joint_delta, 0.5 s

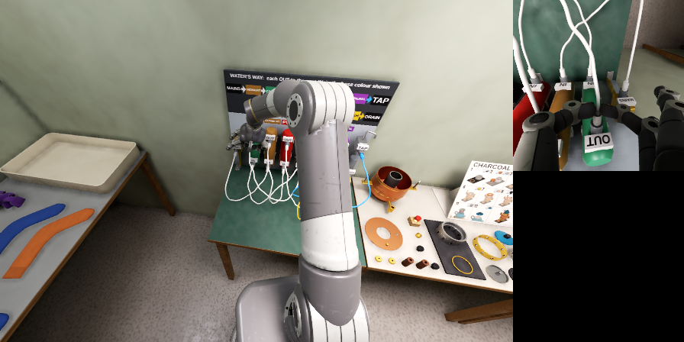R joints 6 41 15 86 -24 40 -67, 771 68 1043, 34 6 -94, 30 94 17, 4, tips 0 -16 158, 30 102 173, 0 11 160, -30 102 172. Torso joints 844. Base. Head -8 48. Camera 18 145 1712, 66 -9 -74, -14 -99 0

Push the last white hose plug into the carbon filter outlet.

R501499500504501497501552t500475506i500522484m500527506r500520486
